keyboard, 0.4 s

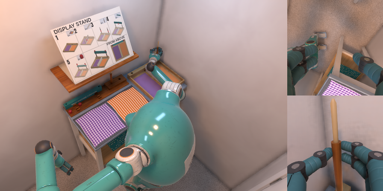R 205 1099 1400, 23 4 97, 97 -1 -23, 10, tips 0 -11 145, 12 15 146, -12 16 146. L -324 1122 398, 15 99 -1, -89 14 43, 60, tips 0 39 146, 12 -38 146, -12 -38 146. Base. Camera 1270, 7 77 63, 100 -8 0

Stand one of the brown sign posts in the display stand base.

R> f13 s1 x10
